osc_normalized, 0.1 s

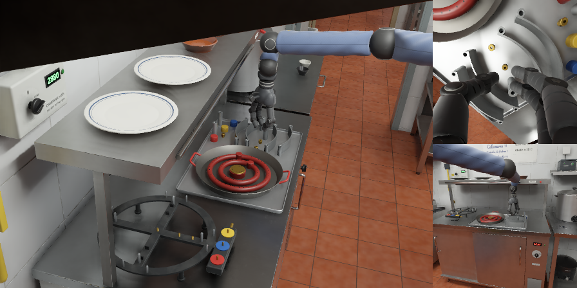R 554 -970 100, -1 0 -100, 33 -95 0, 20, tips 0 -22 176, 15 21 178, -15 21 178. Base. Camera 1214 727 1070, -23 -83 -51, -97 23 5

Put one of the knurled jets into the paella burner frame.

[-0.006, 0.004, -0.059, 0.000, 0.000, 0.000, 0.74, 0.000, 0.000, 0.000, 0.000, 0.000, 0.000, 0.000, 0.000, 0.000, 0.000, 0.000, 0.000]
